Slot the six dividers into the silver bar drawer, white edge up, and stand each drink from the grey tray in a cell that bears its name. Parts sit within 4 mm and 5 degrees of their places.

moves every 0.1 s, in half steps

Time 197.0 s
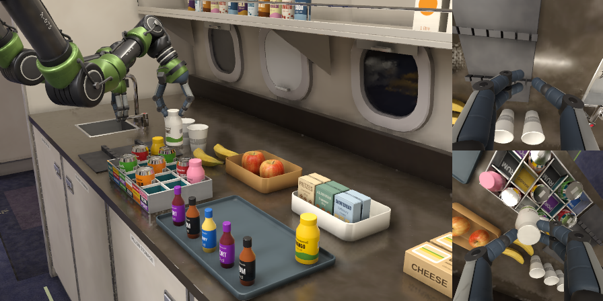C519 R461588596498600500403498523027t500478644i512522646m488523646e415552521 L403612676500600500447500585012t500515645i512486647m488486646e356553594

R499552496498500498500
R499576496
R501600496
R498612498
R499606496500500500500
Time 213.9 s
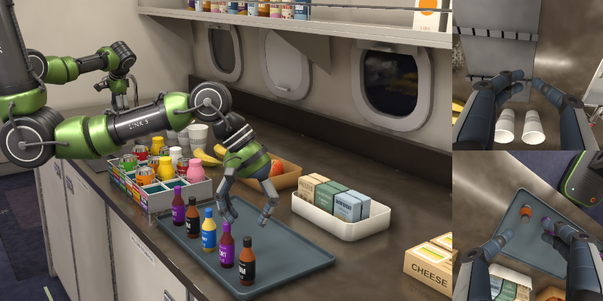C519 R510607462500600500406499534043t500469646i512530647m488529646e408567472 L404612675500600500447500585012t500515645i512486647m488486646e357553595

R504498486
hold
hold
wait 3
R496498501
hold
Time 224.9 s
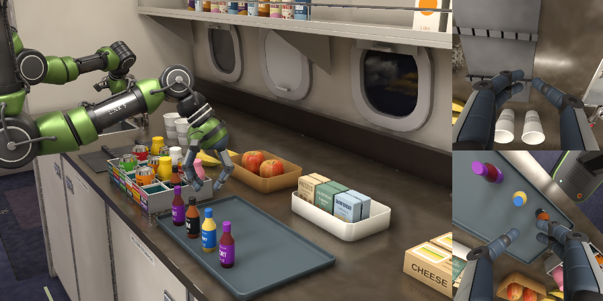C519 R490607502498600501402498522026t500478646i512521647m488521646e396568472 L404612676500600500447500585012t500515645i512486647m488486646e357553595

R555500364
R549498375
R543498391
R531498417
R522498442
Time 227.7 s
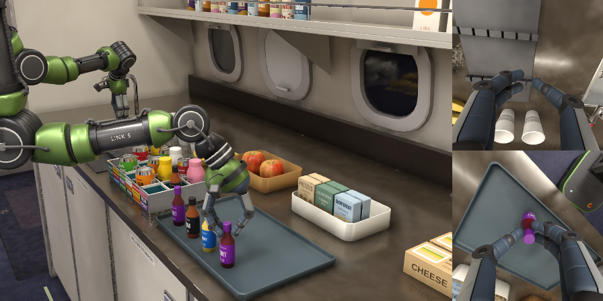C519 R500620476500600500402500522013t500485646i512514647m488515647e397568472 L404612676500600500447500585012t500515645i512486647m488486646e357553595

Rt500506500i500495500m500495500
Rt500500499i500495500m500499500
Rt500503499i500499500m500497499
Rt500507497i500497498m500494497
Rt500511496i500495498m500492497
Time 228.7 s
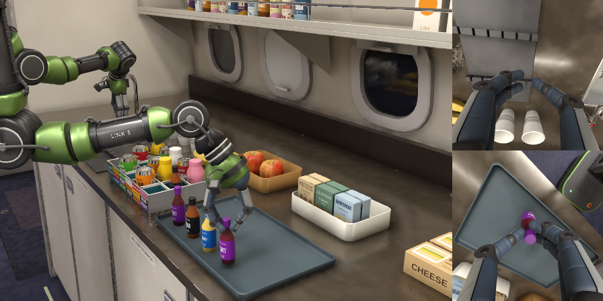C519 R500617477500600500402500522007t500488645i512510646m488514647e397568472 L404612676500600500447500585012t500515645i512486647m488486646e357553595

R493406509
R487386522t500509496i500494497
R476384545t500511496m500490496
R464394570i500493497m500489496
R451420594500500502500
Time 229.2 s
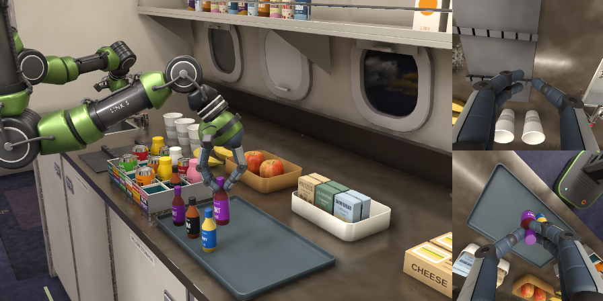C519 R496596484501600500402501522007t500488645i512510646m488514647e398568473 L404612675500600500447500585012t500515645i512486647m488486646e357553595

R442448611
R437472621
R437488625502500502500
R436494627
R436498627502500502500
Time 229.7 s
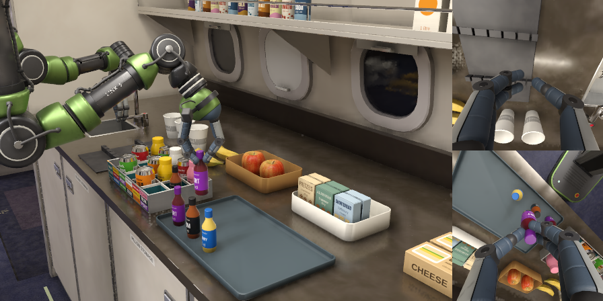C519 R484591509500600500402500522007t500488645i512510646m488514647e398568473 L404612676500600500447500585012t500515645i512486647m488486646e357553595

R436498629
R436498627502500502500
R434498626
R434498626502500502500
R434500626
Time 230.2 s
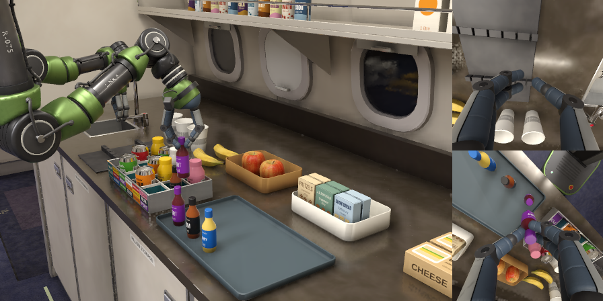C519 R472591535499600500402499522007t500488645i512510646m488514647e401568478 L404612676500600500447500585012t500515645i512486647m488486646e357553595

R436498627502500502500
R436498627
R436498627502500502500
R436498627502500502500
R434498626
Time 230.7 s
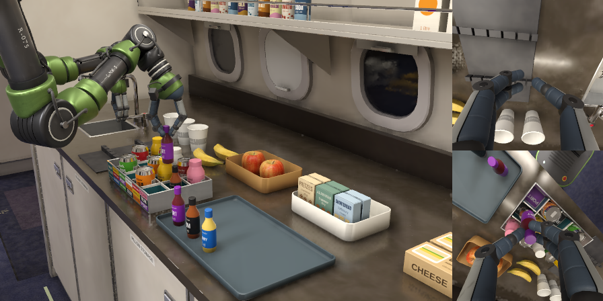C519 R459591561498600500403498522007t500488645i512510646m488514647e406566491 L404612676500600500447500585012t500515645i512486647m488486646e357553594

R434498626502500502500
R436498627502500502500
R436498627
R437498625502500502500
R440496615
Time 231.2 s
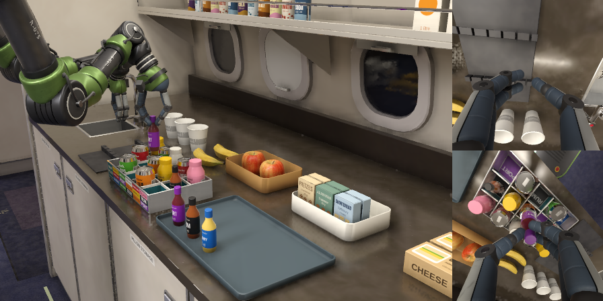C519 R447591587497600500403497522007t500488645i512510646m488514647e407560509 L403612676500600500447500585012t500515645i512486647m488486646e357553594

R448496598502500502500
R459496575i500494498m500488495
R473498551
R484498530
hold
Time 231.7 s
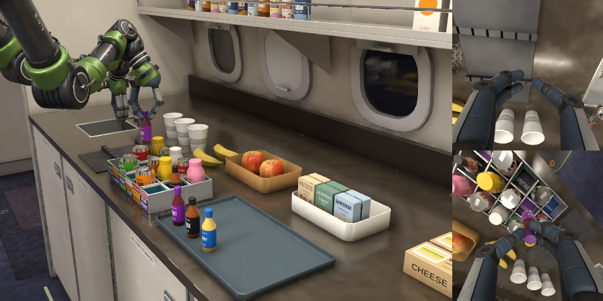C519 R440591601496600500403496522007t500488645i512510646m488514647e407554521 L403612676500600500447500585012t500515645i512486647m488486646e356553594

hold
R498498498
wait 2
R501510496
R501526496
R501554496
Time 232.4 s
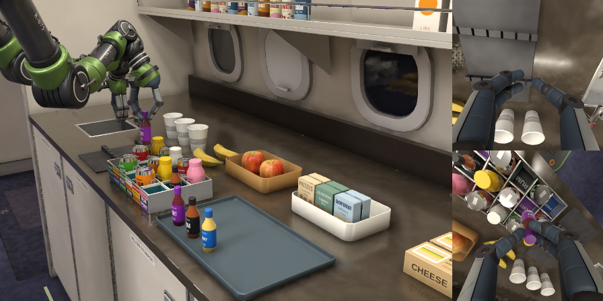C519 R440592601496600501403496522007t500488645i512510646m488514647e407554522 L403612676500600500447500585012t500515645i512486647m488486646e356553594

R501578496498500498500
R501600496
R499612496
R499606496
R499590496
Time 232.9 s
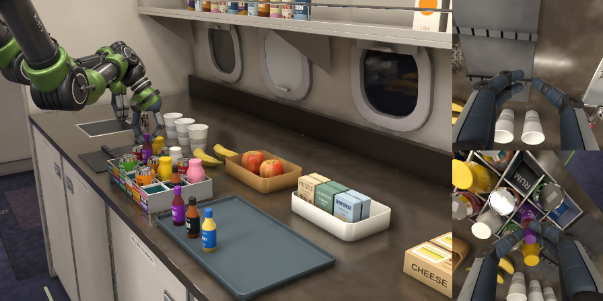C519 R440609601497600499403497522007t500488645i512510646m488514647e406554520 L403612676500600500447500585012t500515645i512486647m488486646e356553594

R501562496
R501538496
R500518498
hold
hold
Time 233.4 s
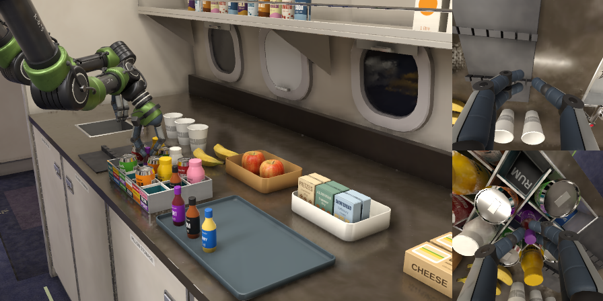C519 R440620601497600500403497522007t500488645i512510646m488514647e406554521 L403612676500600500447500585012t500515645i512486647m488486646e356553594

hold
R499502496t500508497i500495498m500491496
Rt500503499i500498499m500497499
R501504496t500499500i500501500m500501500
R501502496t500498500i500502500m500502500
R501490496t500497500i500504500m500503500
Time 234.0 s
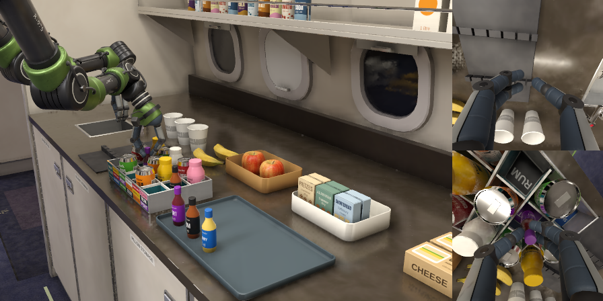C519 R440621601497600500403497522010t500487646i512511646m488516647e406554521 L403612676500600500447500585012t500515645i512486647m488486646e357553594

R500472498t500496500i500505500m500504500
R501448496t500491499i500509500m500508499
R501434490t500493500m500504500
R511436467m500502500
R522446440
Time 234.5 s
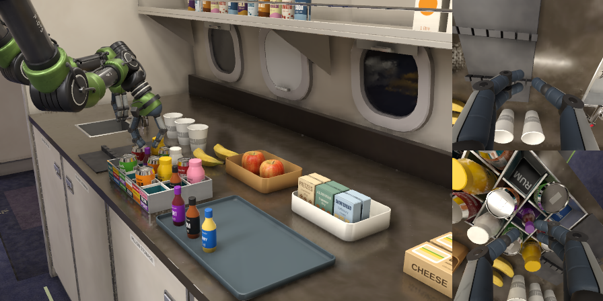C519 R440612600497600500403497522026t500478645i512520646m488522647e406555519 L403612676500600500447500585012t500515645i512486647m488486646e356553594

R539464408
R550476388
R556488372
R557494366500500498500
R557496364
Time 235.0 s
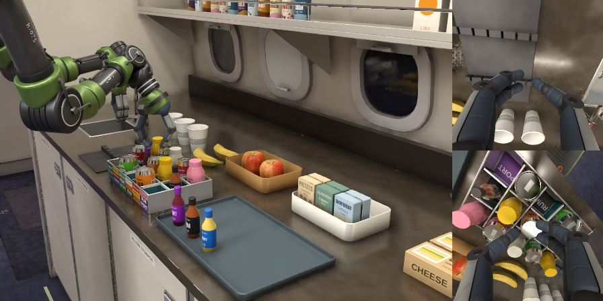C519 R450607579497600500403497522026t500478646i512521646m488521647e406563502 L404612676500600500447500585012t500515645i512486647m488486646e357553594

R557498364
R557498364498500498500
R557500364
R557500364
R557500364
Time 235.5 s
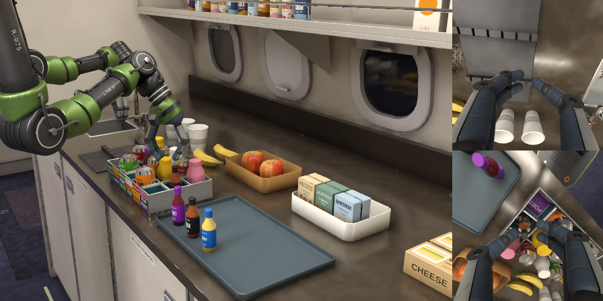C519 R461607552498600500403498522026t500478646i512521646m488521647e402567483 L403612676500600500447500585012t500515645i512486647m488486646e357553595

R557498364501500496500
R557498364
R557498364
R554500368498500498500
R549500379
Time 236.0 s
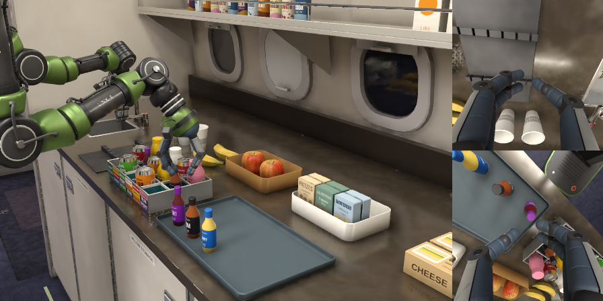C519 R473607525499600501402499522026t500478646i512521646m488521647e394568471 L404612676500600500447500585012t500515645i512486647m488486646e357553595

R542500397
R531498421
R522498444
R513498467
hold
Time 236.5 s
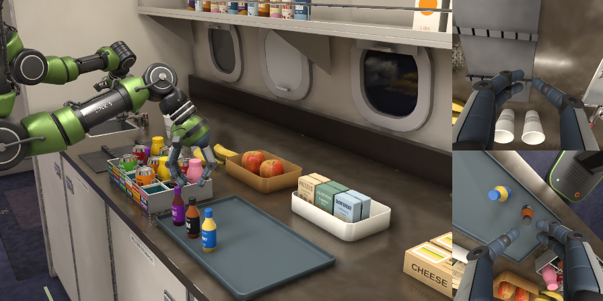C519 R480607510499600500402499522026t500478646i512521646m488521647e391568469 L404612676500600500447500585012t500515645i512486647m488486646e357553595

R501500494500500498500
hold
hold
hold
R498506500t500502499i500499500m500498499
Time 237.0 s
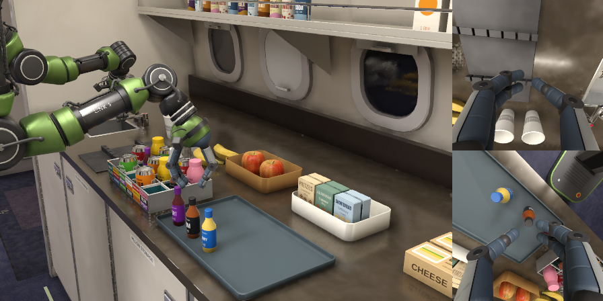C519 R480607509500600500402500522026t500478646i512521646m488521647e390568469 L404612676500600500447500585012t500515645i512486647m488486646e357553595

R498516498t500508497i500495499m500494498
R498534498t500503499i500499500m500498499
R498550498t500508498i500494499m500494499
R498556498t500497502i500501501m500502501
R498554498i500501501m500502501
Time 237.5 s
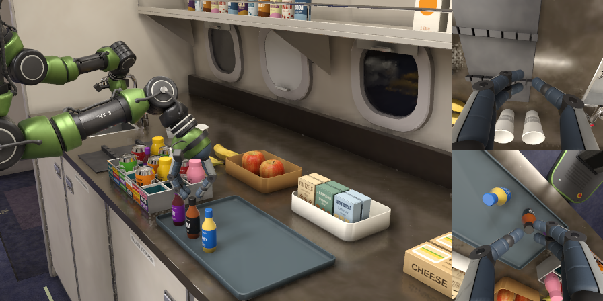C519 R480615509500600500402500522017t500483644i512518646m488517646e389568468 L404612676500600500447500585012t500515645i512486647m488486646e357553595

R498544498
R498532498
hold
hold
R498502498
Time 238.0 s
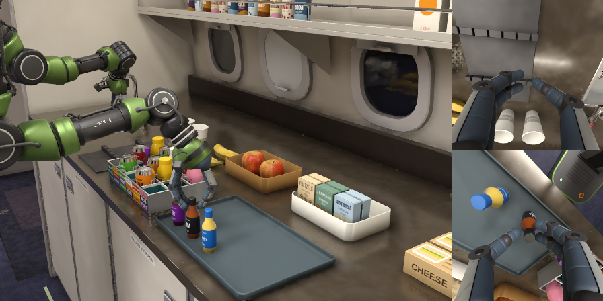C519 R480620509500600500402500522022t500480646i512519647m488519646e389568468 L404612676500600500447500585012t500515645i512486647m488486646e357553595

R498500498
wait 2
Rt500506500i500495500m500496500
hold
Rt500506500i500494500m500495500
Rt500506500i500494500m500495500
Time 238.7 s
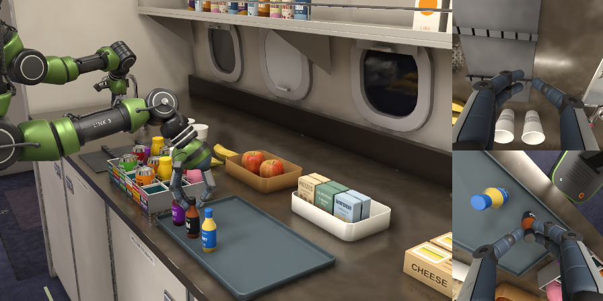C519 R480620509500600500402500522013t500485646i512515647m488516646e389568468 L404612676500600500447500585012t500515645i512486647m488486646e357553595

Rt500506500i500494500m500495500
Rt500502499i500499499m500499500
Rt500505497i500496498m500497498
Rt500509495i500493497m500494497
Rt500511495i500491497m500491497
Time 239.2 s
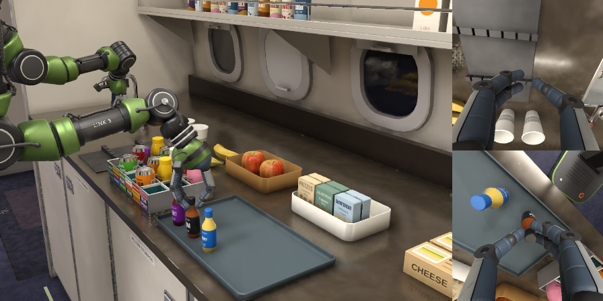C519 R480620509500600500402500522008t500488645i512512647m488514646e389568468 L404612676500600500447500585012t500515645i512486647m488486646e357553595

hold
R498492498i500492497m500491497
R498480498
R498456500
R498428502
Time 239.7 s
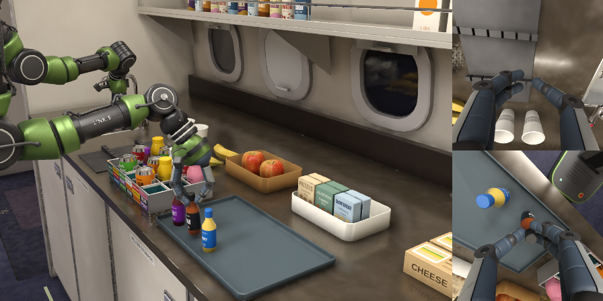C519 R480616509500600500402500522007t500489645i512512647m488514647e389568468 L404612676500600500447500585012t500515645i512486647m488486646e357553595

R490402511
R483384524
R467384546500498502500
R452396570500496502500
R437424592500494502500
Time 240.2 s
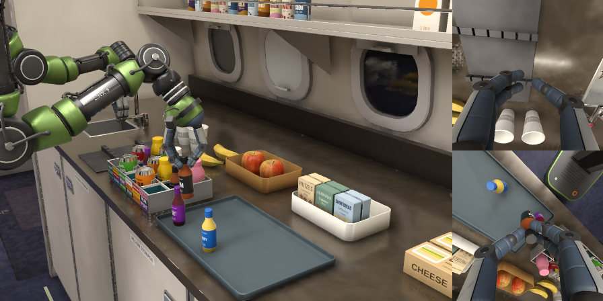C519 R475595517500600500402500521007t500489645i512512647m488514647e393568470 L404612676500600500447500585012t500515645i512486647m488486646e357553595

R429452607500494502500
R424476617501494504500
R421488620501494504500
R419496620501494504500
R419498622502494502500
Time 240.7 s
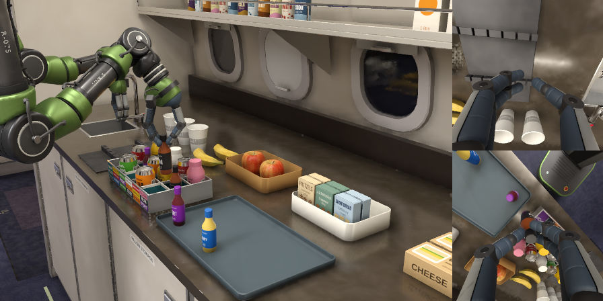C519 R460591541498600500401499517007t500489645i512512647m488514647e399568476 L404612676500600500447500585012t500515645i512486647m488486646e357553595

R419498622502494502500
R419498622502494502500
R419498620501492504500
R419498620
R426498611501494504500
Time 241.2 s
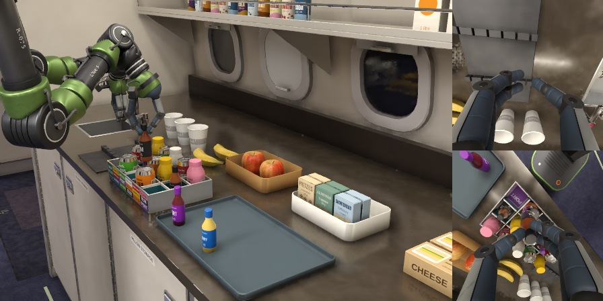C519 R444591566497600500401497512007t500489645i512512647m488514647e402566490 L404612676500600500447500585012t500515645i512486647m488486646e357553594

R434498598502494502500
R448498574
R463498551
R478498529502498502500
hold
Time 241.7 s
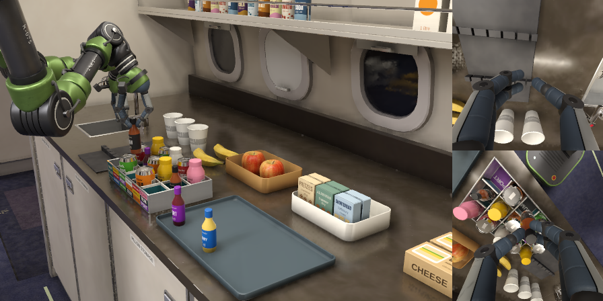C519 R435591579496600500401496510007t500489645i512512647m488514647e402564501 L403612676500600500447500585012t500515645i512486647m488486646e357553594

hold
hold
Rt500509497m500491496
hold
hold
hold
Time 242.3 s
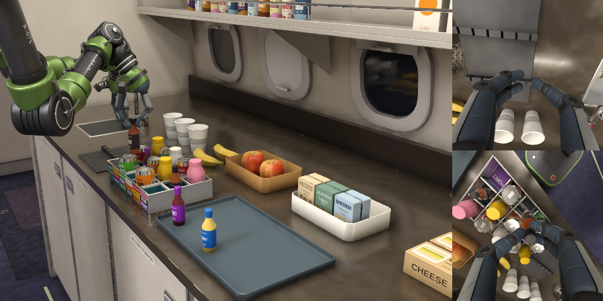C519 R435591580495600500401495510007t500488645i512511647m488514646e402563501 L403612676500600500447500585012t500515645i512486647m488486646e357553594

R501510496
R501526496
R501554496502500502500
R501578496
R501600496
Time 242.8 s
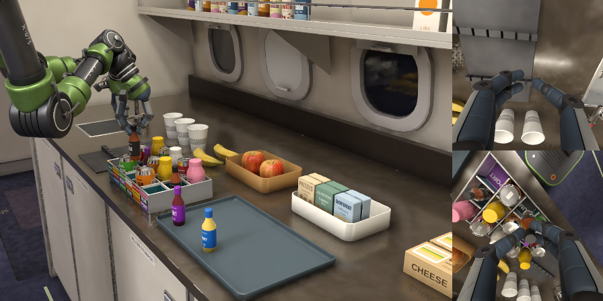C519 R435598579495600501401495510007t500488645i512511647m488514646e402564499 L403612676500600500447500585012t500515645i512486647m488486646e357553594

R499612496502500502500
R499606496
R499590496
R498562498
R498540498
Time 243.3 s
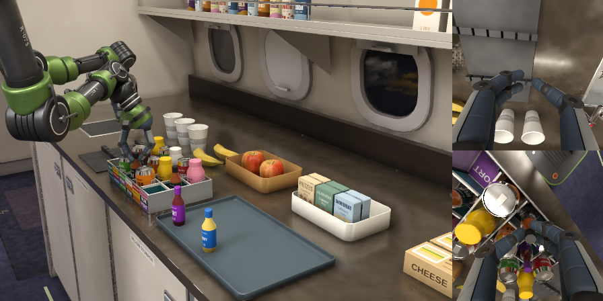C519 R435617579494600501401494510007t500488645i512511647m488514646e401565496 L403612676500600500447500585012t500515645i512486647m488486646e357553594

R498520498
hold
hold
hold
hold
R500500498t500506497i500494497m500493497
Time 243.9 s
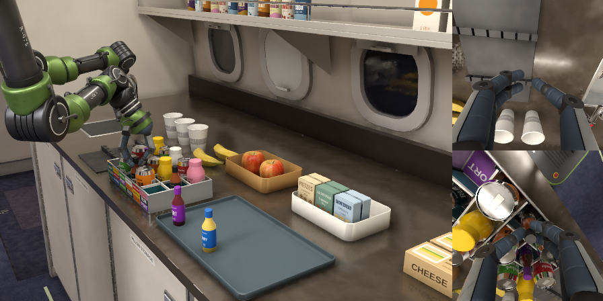C519 R435620579494600501401494510007t500488645i512511647m488514646e401565496 L403612676500600500447500585012t500515645i512486647m488486646e357553594

R500502498t500502499i500498499m500498499
Rt500499500i500501500m500501500
Rt500498500i500502500m500502500
R501488496t500497500i500503500m500503500
R501472496t500496500i500504500m500504500
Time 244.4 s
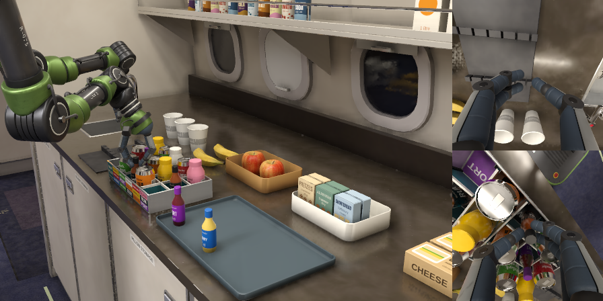C519 R435620579494600501401494510012t500486645i512514646m488516646e401565496 L403612676500600500447500585012t500515645i512486647m488486646e357553594

R501450496t500492500i500509500m500508500
R503436492i500507500m500506500
R516436472500500498500i500504500
R531446448m500500501
R550464418498500498500m500498500
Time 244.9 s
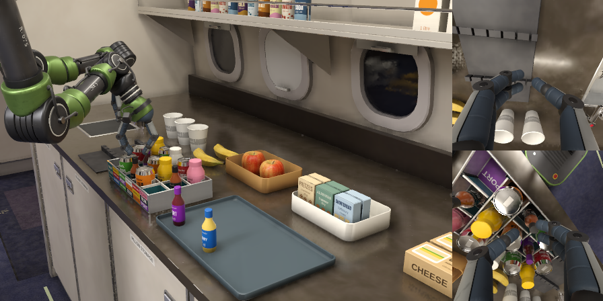C519 R436611578494600501401494509027t500478645i512521647m488523646e401566494 L403612676500600500447500585012t500515645i512486647m488486646e357553594

R565476396498500498500m500498500
R572488383499500496500
R577494377
R578498375499500496500
R577498377499500494500
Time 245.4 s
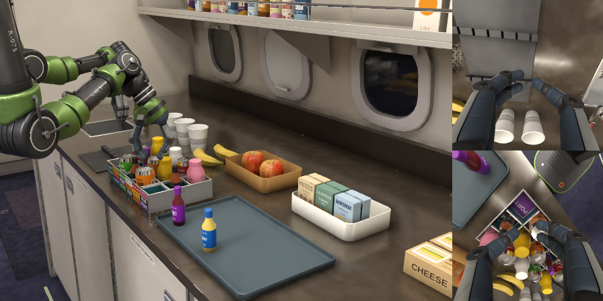C519 R451607554496600501401496509026t500478645i512521647m488521647e399568479 L404612676500600500447500585012t500515645i512486647m488486646e357553594

R575498377
R575500379499500494500
R567500390
R557500405499500496500
R544498427
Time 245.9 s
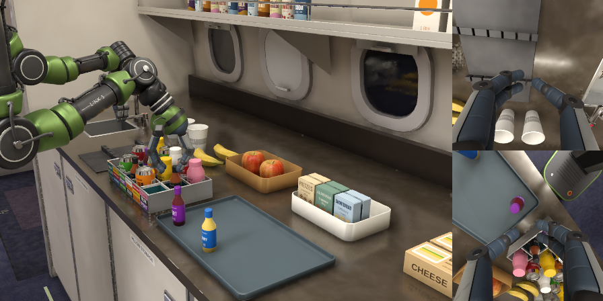C519 R466607532499600501400499509026t500478645i512521647m488521647e393568469 L404612676500600500447500585012t500515645i512486647m488486646e357553595

R529498449
R516498470
hold
hold
hold
hold
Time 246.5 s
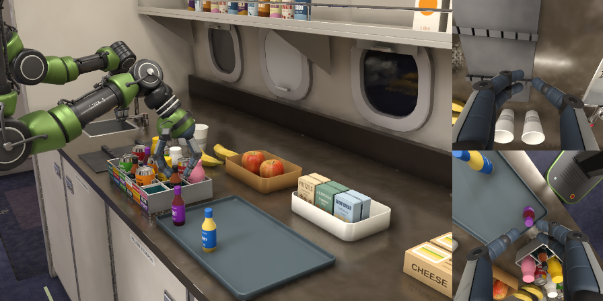C519 R470607525500600500400500509026t500478645i512521647m488521647e391568468 L404612676500600500447500585012t500515645i512486647m488486646e357553595

R498508498t500502500i500498500m500498500
R498518498t500509497i500493498m500493498
R498536498t500503499i500497499m500497499
R498550498t500510497i500492498m500492498
R498558498t500496502i500502501m500502501
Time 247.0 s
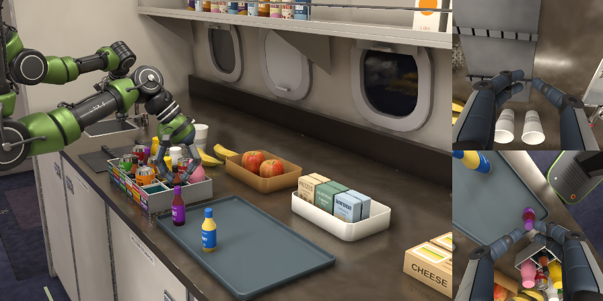C519 R470611525500600500400500509015t500484644i512516645m488516645e391568467 L404612676500600500447500585012t500515645i512486647m488486646e357553595

R500554498t500496502
R500544498500500498500
R498530500
R498518500
hold
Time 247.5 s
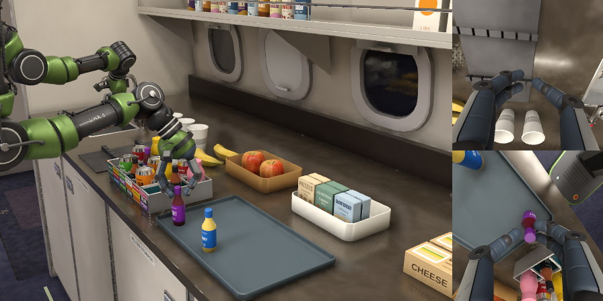C519 R470620525500600500400500509021t500480646i512518646m488519646e390568467 L404612676500600500447500585012t500515645i512486647m488486646e357553595

R498502498
hold
hold
Rt500505500i500496500m500496500
hold
Rt500505500i500496500m500496500
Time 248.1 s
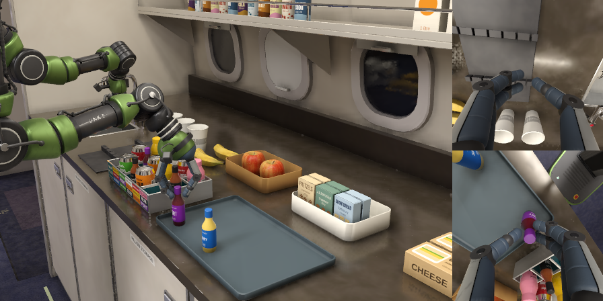C519 R470620525500600500400500509016t500483646i512516646m488516646e390568467 L404612676500600500447500585012t500515645i512486647m488486646e357553595

Rt500505500i500495500m500496500
Rt500505500m500496500
Rt500501500i500495500m500498500
Rt500503499i500499500
Rt500507497i500496498m500495498
Rt500511495i500494497m500492497
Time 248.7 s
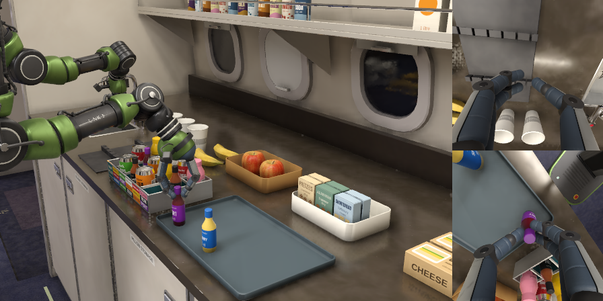C519 R470620525500600500400500509010t500486646i512512647m488514647e390568467 L404612676500600500447500585012t500515645i512486647m488486646e357553595

Rt500511495i500492497m500491497
R498492498m500491497
R498480498
R495458503
R490432513
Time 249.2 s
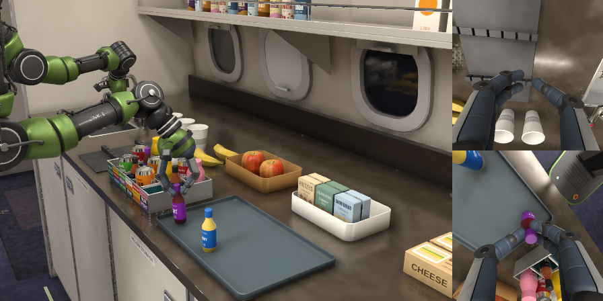C519 R470618525500600500400500509007t500489645i512512646m488514647e390568467 L404612676500600500447500585012t500515645i512486647m488486646e357553595

R478412531500500502500
R462404555
R447406578499500504500
R437414592501500504500
R432426596501500506500
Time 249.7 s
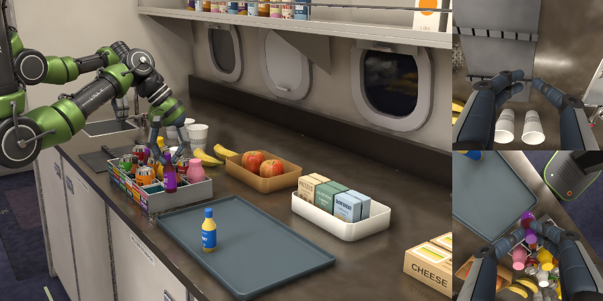C519 R463600536499600500400499509007t500489645i512512646m488514647e395568472 L404612676500600500447500585012t500515645i512486647m488486646e357553595

R435440592
R443454577501500506500
R458468559
R473480537
R485488518
